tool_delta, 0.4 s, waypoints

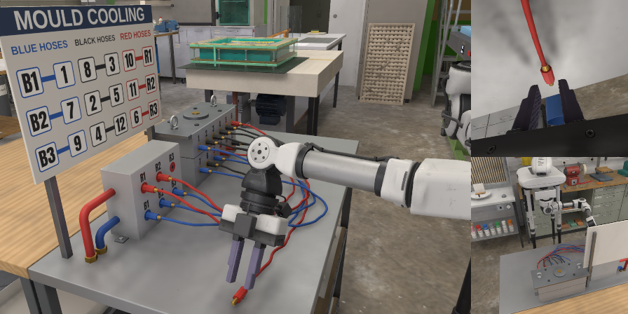R 2 448 521, -25 87 -43, 86 -1 -51, 25. Base. Camera 489, -1 38 92, 100 2 0

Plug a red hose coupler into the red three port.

R513500521500500500500 B500500500
